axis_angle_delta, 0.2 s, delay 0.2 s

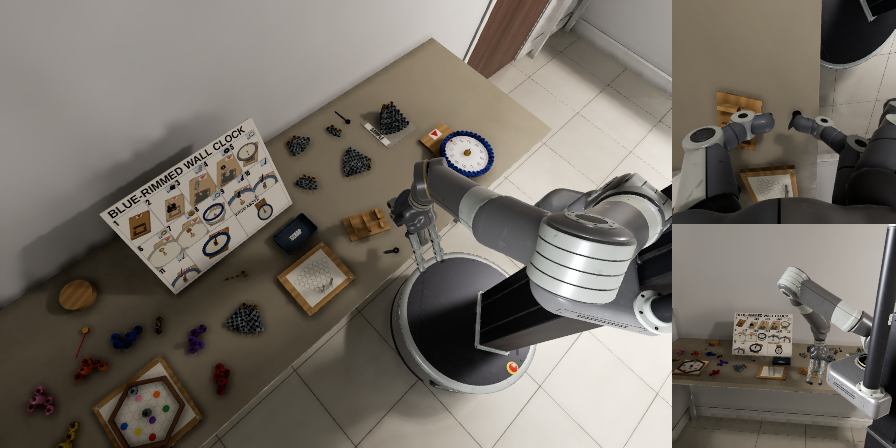R 435 -23 67, 0 -1 -100, -70 72 0, 22, tips 0 -24 158, 30 125 157, 0 21 160, -30 125 157. Base. Camera 601 480 1049, 3 -43 -90, -97 -21 8

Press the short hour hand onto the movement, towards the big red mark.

position: 0.6 4.5 -0.7; rotation: 0.05 -0.07 1.00 2.9; gripper: 2.2; thumb: 0.0 0.0 0.0; index: 0.0 0.0 0.0; middle: 0.0 0.0 0.0; ring: 0.0 0.0 0.0
base: 0.0 0.0 0.0
